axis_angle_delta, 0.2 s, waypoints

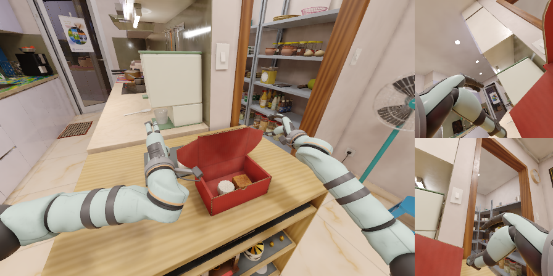R 774 -272 182, 76 51 -41, 63 -42 65, 59, tips 12 4 104, 18 75 106, 3 75 105. L 634 113 204, 92 15 -37, -30 -36 -88, 81, tips 13 11 103, 18 -89 104, 3 -90 105. Base. Camera 235 -5 433, 87 -5 -49, -5 -100 1

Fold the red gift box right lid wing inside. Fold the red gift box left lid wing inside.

right position: 0.0 0.1 0.1; rotation: -0.01 -0.77 -0.64 0.1; gripper: 5.9; thumb: 0.0 0.0 0.0; index: 0.0 0.0 0.0; middle: 0.0 0.0 0.0
left position: 0.1 -0.2 0.0; thumb: 0.0 0.0 0.0; index: 0.0 0.0 0.0; middle: 0.0 0.0 0.0
base: 0.0 0.0 0.0
